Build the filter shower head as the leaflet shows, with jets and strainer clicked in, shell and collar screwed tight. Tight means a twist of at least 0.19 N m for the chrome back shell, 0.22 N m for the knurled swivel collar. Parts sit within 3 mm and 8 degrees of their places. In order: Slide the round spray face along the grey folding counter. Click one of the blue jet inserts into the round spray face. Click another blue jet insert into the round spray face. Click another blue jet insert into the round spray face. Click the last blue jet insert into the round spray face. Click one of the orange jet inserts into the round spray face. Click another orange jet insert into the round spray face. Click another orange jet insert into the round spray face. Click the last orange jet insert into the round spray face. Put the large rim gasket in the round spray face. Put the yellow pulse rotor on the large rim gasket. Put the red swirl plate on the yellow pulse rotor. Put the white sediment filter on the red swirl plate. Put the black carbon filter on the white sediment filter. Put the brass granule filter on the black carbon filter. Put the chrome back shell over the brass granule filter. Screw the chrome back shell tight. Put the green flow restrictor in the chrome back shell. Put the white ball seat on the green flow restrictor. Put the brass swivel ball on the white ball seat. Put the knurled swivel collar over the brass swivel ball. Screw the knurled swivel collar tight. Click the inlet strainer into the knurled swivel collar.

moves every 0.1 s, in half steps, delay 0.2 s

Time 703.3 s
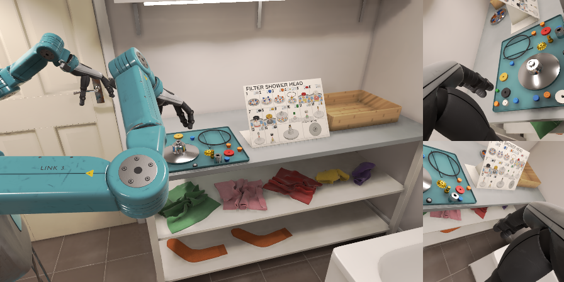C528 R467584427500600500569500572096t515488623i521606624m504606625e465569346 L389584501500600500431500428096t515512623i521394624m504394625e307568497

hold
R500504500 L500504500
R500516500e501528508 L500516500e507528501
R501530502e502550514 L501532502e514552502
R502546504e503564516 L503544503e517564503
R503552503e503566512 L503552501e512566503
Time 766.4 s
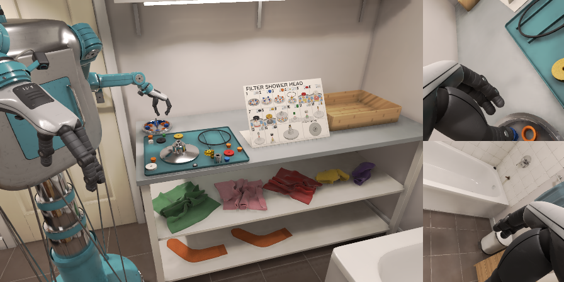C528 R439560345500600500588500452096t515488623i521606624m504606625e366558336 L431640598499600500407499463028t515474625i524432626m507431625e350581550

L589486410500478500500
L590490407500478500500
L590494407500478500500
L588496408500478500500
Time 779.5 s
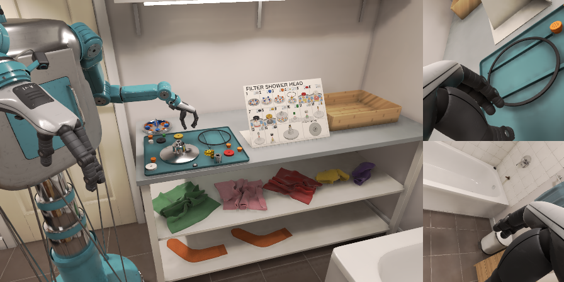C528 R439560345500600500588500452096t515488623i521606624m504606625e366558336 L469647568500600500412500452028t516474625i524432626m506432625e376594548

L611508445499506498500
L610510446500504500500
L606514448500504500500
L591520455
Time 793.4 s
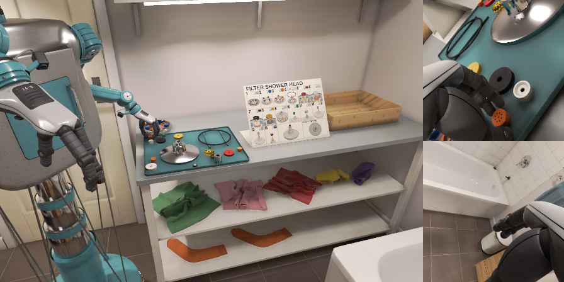C528 R439560344500600500588500452096t515488623i521606624m504606625e366558336 L414661574500600500400500507025t515473625i524433626m506434626e341580541

Lt500501500i500507500m500506500
Lt500495499i499503499m500503499
Lt501484495i498506497m500506496
Lt503473490i498509495m499509494
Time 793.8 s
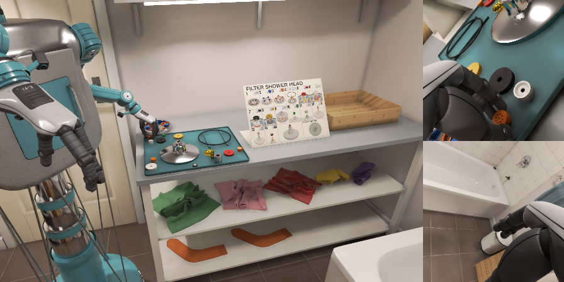C528 R439560344500600500588500452096t515488623i521606624m504606625e366558336 L414661574500600500400500507017t515472625i525440626m506440627e340580541

Lt503473489i498511495m499511494
Li498512496m499512495
Lt502476491i497513496
Lm500513494
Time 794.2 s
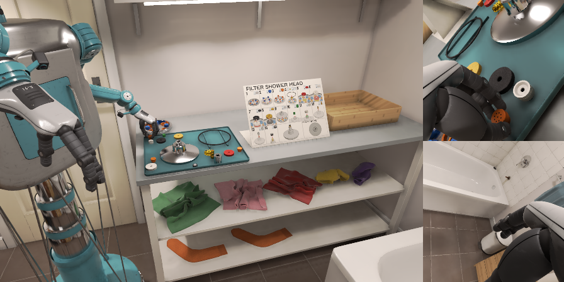C528 R439560345500600500588500452096t515488623i521606624m504606625e366558336 L414661574500600500400500507013t515467624i524439625m506439625e340580541

hold
hold
hold
L498476510
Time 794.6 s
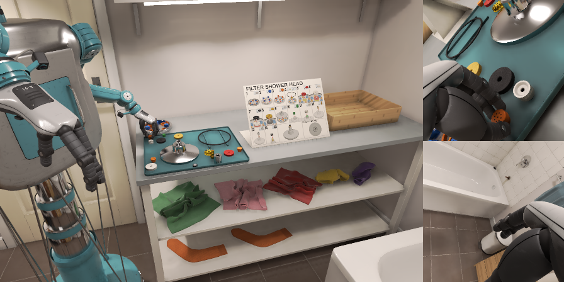C528 R439560345500600500588500452096t515488623i521606624m504606625e366558336 L414661574500600500400500507014t515468624i523439626m506439625e340580541

L495452524500504500500
L491440552500508500500
L487446578500512500500
L484474595500514500500
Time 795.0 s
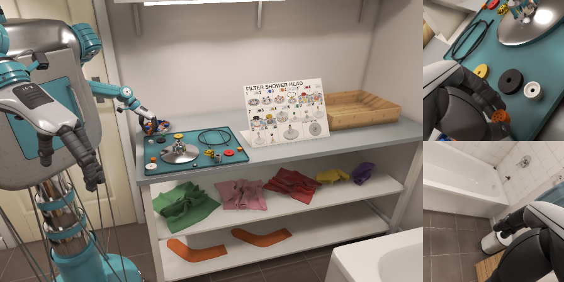C528 R439560344500600500588500452096t515488623i521606624m504606625e366558336 L414654578500600500400500509014t515468624i523439626m506439625e339578542

L485508592500516500500
L490534561
L496544526501506502500
L498530505501502502500
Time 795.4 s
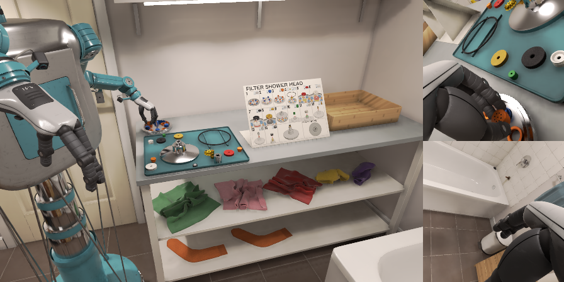C528 R439560345500600500588500452096t515488623i521606624m504606625e366558336 L410651596501600499402501519014t515468624i523439626m506439625e346575552

hold
L498502501
hold
hold
L502510499
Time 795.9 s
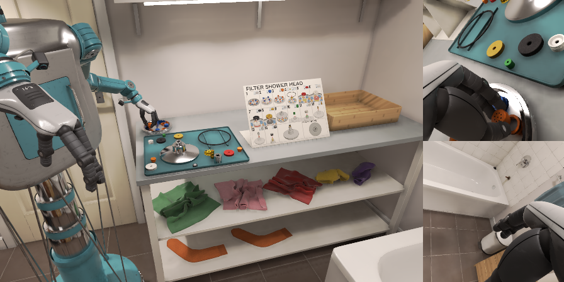C528 R439560344500600500588500452096t515488623i521606624m504606625e366558336 L410656598500600500402500520014t515468624i523439626m506439625e352578554

L502520499502500499500
L500522500
L500516500
L500512500
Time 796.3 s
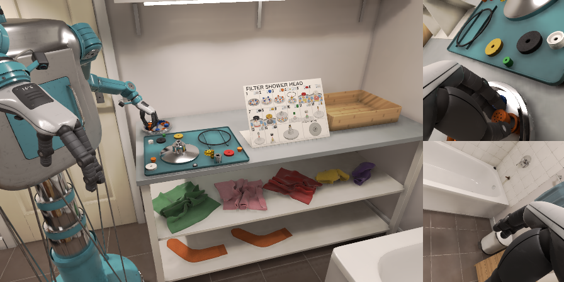C528 R439560344500600500588500452096t515488623i521606624m504606625e366558336 L410659598500600500402500520014t515468624i523439626m506439625e353579553

L500514500
L500518500
L499520498
L499520498
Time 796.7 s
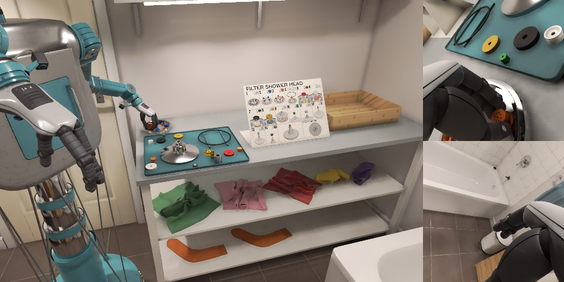C528 R439560344500600500588500452096t515488623i521606624m504606625e366558336 L410661598500600500402500520014t515468624i523439626m506439625e354580553

L497522499
hold
L497520499
hold
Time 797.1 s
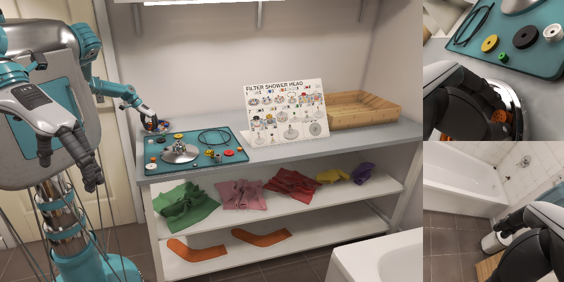C528 R439560344500600500588500452096t515488623i521606624m504606625e366558336 L410662598501600501402501520014t516469624i523440625m506441624e355581553

hold
L500510500
L500502500t501480494i499509497m500508498
L500500500t500493498i500503499m500503499
Lt500501500i500499500m500500499
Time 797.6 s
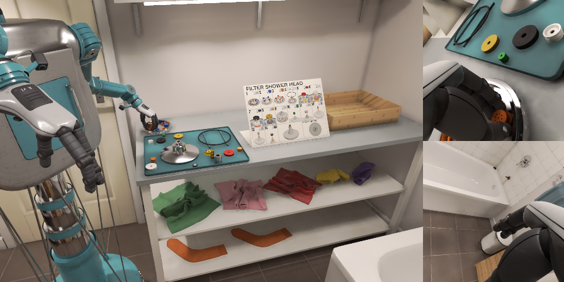C528 R439560344500600500588500452096t515488623i521606624m504606625e366558336 L410662598501600501402501520014t516469624i523440625m506441624e355581553

Lt500501500m500499499
Lt500501500i499498500m500498500
Lt500502500i499498500m500498500
Lt500503500i499497500m500496500
Li500497500
Lt500501500i500498500m500496500
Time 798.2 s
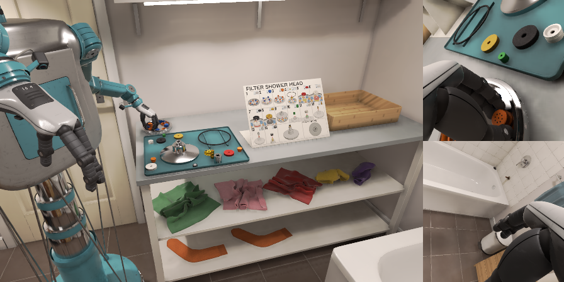C528 R439560345500600500588500452096t515488623i521606624m504606625e366558336 L410662598500600500402500520020t516473624i523437626m506439624e354581553

hold
L503498501
L503488501i500501500
L500478500m500498501
L488472503i500499500m500500501
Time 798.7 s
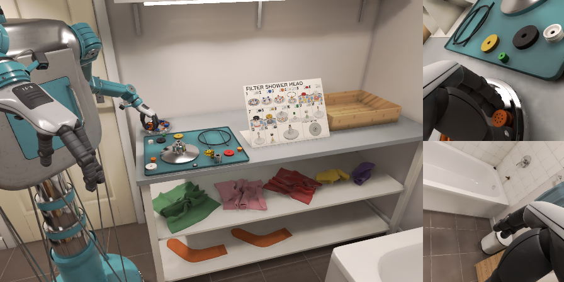C528 R439560345500600500588500452096t515488623i521606624m504606625e366558336 L410662598500600500402500520024t516474624i523435626m506436623e354581553

L478474505t500499500i501498500m500500501
L478486505m500500501
L484502503t499499500m500499501
L491518500
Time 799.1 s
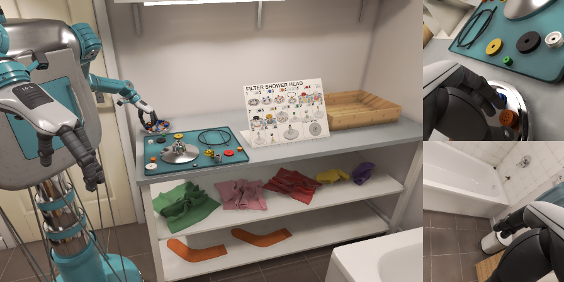C528 R439560344500600500588500452096t515488623i521606624m504606625e366558336 L408656599500600501402500520025t516474624i523434626m506434624e351578553

L497526499
L499526498
L498524496
hold
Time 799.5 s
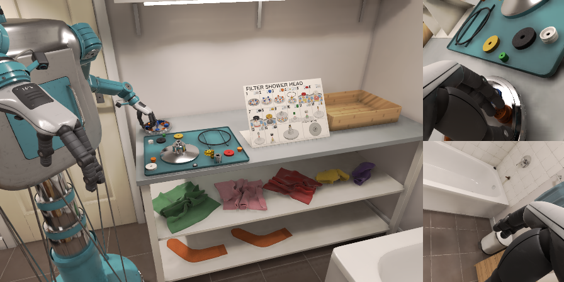C528 R439560344500600500588500452096t515488623i521606624m504606625e366558336 L406659599501600500402501520025t515474624i524433625m506434625e351579552

L497524497
hold
L497524497
Lm501499501
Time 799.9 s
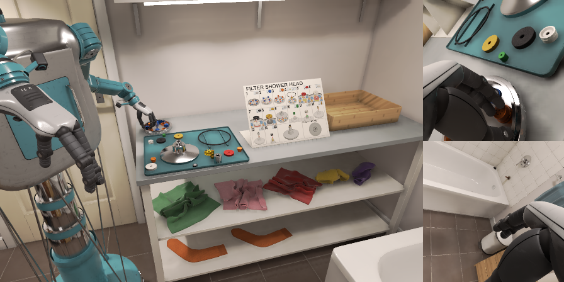C528 R439560344500600500588500452096t515488623i521606624m504606625e366558336 L406659599500600501402500520025t515474624i524433625m506434625e352579553

L498508496
L498482496t501500501
L506460473t501502501i500498500m500497501
L518448433499504498500t501501500m500498500
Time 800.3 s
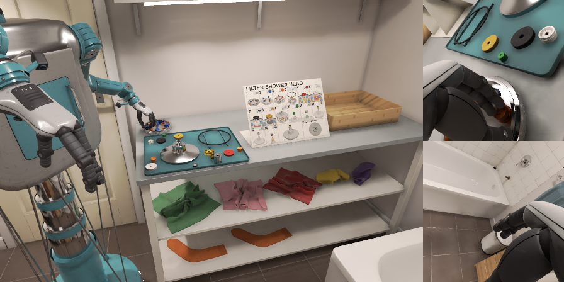C528 R439560344500600500588500452096t515488623i521606624m504606625e366558336 L406659599500600501402499520025t514473624i524433625m507434625e351579552

L527458398500508500500i500499500
L532474387500510500500
L534488381499512498500
L534494381497514499500
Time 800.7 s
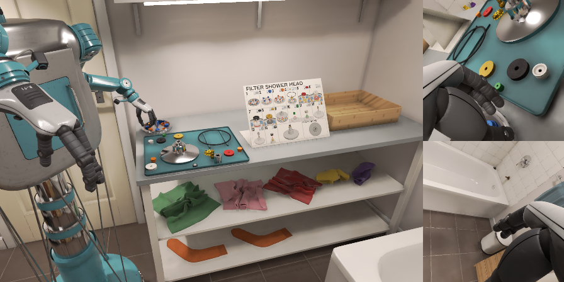C528 R439560344500600500588500452096t515488623i521606624m504606625e366558336 L410650583499600501403499524028t515474625i524432626m507431626e341575548

L534496380497514499500
L534498380499514498500
L534502380499514498500
L534506381498514501500
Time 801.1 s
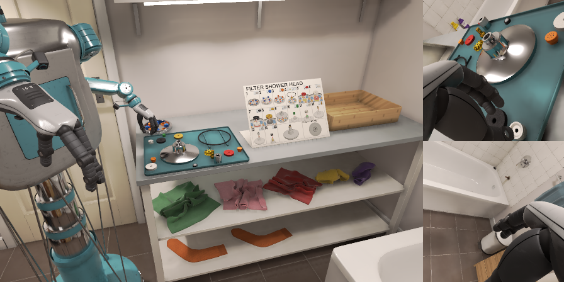C528 R439560344500600500588500452096t515488623i521606624m504606625e366558336 L417648558500600501406500533028t516474625i524432626m507431626e336574541

L533510384498514501500e511528482
L532512387500512500500e514526487
L527516400500508500500e517524494
L521520425e516522493
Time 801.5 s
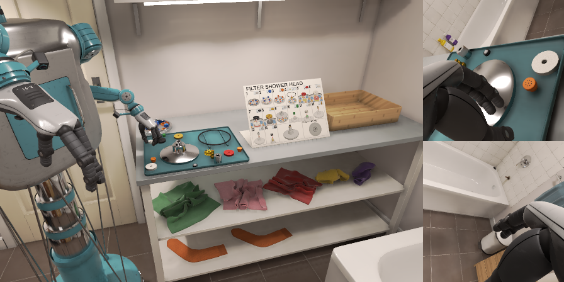C528 R439560344500600500588500452096t515488623i521606624m504606625e366558336 L423649536500600501409500541028t516474625i524432626m507431626e336580536

L513518455497504499500e513518490
L505510482e506510493
L501504497500500500500e501504497
hold
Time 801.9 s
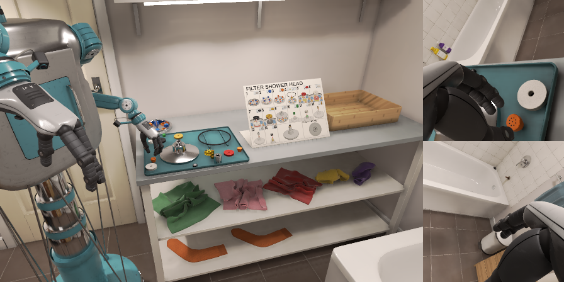C528 R439560345500600500588500452096t515488623i521606624m504606625e366558336 L428653519500600500411500545028t516474625i524432626m507431626e339584533

hold
L497512499
L497526499498500501500
L497530499
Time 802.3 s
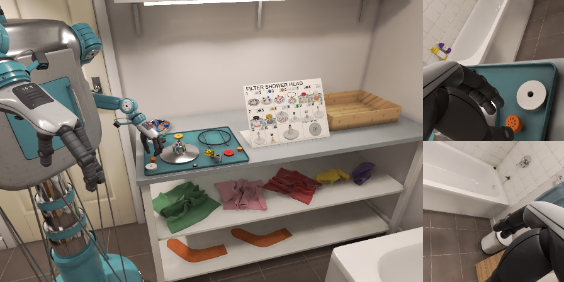C528 R439560344500600500588500452096t515488623i521606624m504606625e366558336 L428654519500600501411500545028t516474625i524432626m507431626e340585533

L501526502e508500514
L500520500e508496518
L500514500e507496516
hold
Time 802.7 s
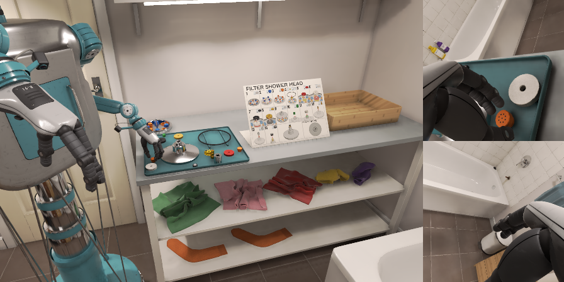C528 R439560344500600500588500452096t515488623i521606624m504606625e366558336 L428659519500600500411500545028t516474625i524432626m507431626e341586534

L500502500
hold
Lt500494500i500506500m499506500
hold
Li500506500m500506500
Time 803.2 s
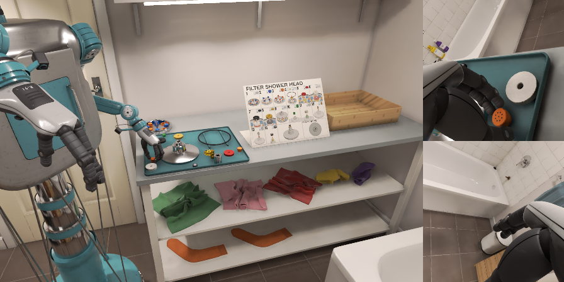C528 R439560344500600500588500452096t515488623i521606624m504606625e366558336 L428661519500600500411500545028t516474625i524432626m507431626e342585536

Lt499495500i500506500m500506500
Lt499500500i500501500m500506500
Lt501490497i499505498m500505498
Lt502480493i498509496m500508495
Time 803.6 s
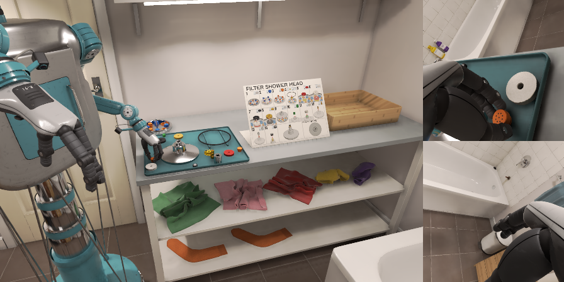C528 R439560344500600500588500452096t515488623i521606624m504606625e366558336 L428661519500600500411500545017t515470625i524438626m506438626e342585536

Lt502478492
Lt502481494
Lt502483494
hold
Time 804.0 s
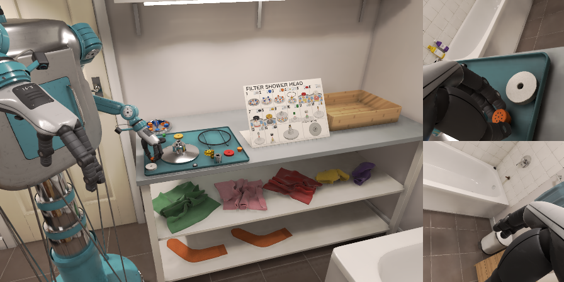C528 R439560345500600500588500452096t515488623i521606624m504606625e366558336 L428661519500600500411500545014t515468624i524438625m507438625e342585536

hold
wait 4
L499478518500494500500
L499456542500484500500
L499450575500464500500
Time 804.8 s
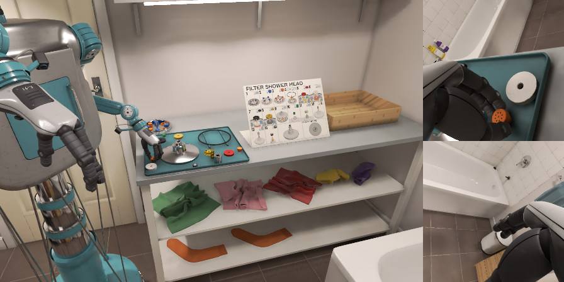C528 R439560344500600500588500452096t515488623i521606624m504606625e366558336 L428660519500600500411500545014t515468624i524438625m507439625e342585536

L499454599500446500500e473480488
L499460615500434500500t503482494i498510497m499509496e479478498
L500468621502424499500t503479493i498511497m499510496e487482506
L502474622502418499500t504477491i498512496m499511495e497496503
